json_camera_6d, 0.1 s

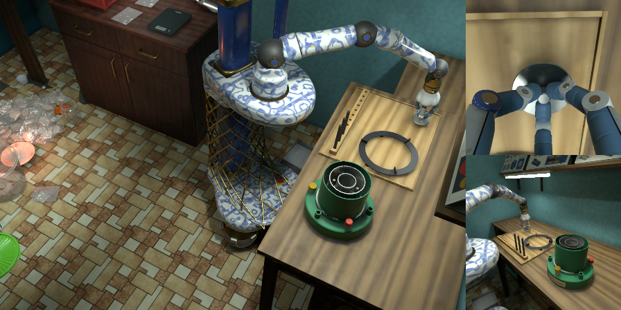R 799 -165 1833, 10 64 76, 49 64 -60, 8, tips 0 -11 146, 10 6 146, -11 6 146. Base. Camera 1340, 0 -65 -76
{"arm": {"position": [0.799, -0.165, 1.833], "rotation": [0.869, -0.426, 0.251, 0.485, 0.636, -0.600], "gripper": 0.008, "thumb": [0.000, -0.011, 0.146], "index": [0.010, 0.006, 0.146], "middle": [-0.011, 0.006, 0.146]}, "base": [0.000, 0.000, 0.000]}

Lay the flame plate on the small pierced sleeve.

{"arm": {"position": [0.777, -0.169, 1.793], "rotation": [0.869, -0.426, 0.251, 0.485, 0.636, -0.601], "gripper": 0.000, "thumb": [0.000, 0.003, 0.138], "index": [-0.009, -0.005, 0.133], "middle": [0.008, -0.005, 0.133]}, "base": [0.000, 0.000, 0.000]}
